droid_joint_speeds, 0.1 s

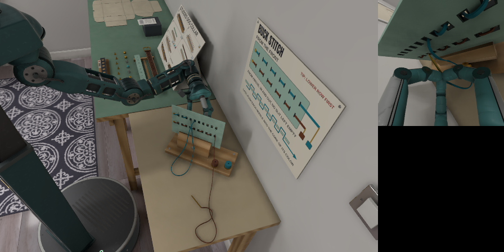R joints 26 47 57 -92 -100 -104, 432 -413 141, -45 -61 -65, 38 52 -76, 1, tips 0 -7 137, 10 6 137, -7 4 137. Torso joints 579. Base. Camera -194 -753 889, 56 37 -74, 59 -81 4

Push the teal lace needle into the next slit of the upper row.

[0.00, 0.00, 0.00, 0.00, 0.00, 0.00, 1.00, 0.000, 0.000, 0.000, 0.000, 0.000, 0.000, 0.000, 0.000, 0.000, 0.000, 0.000, 0.000, 0.00]
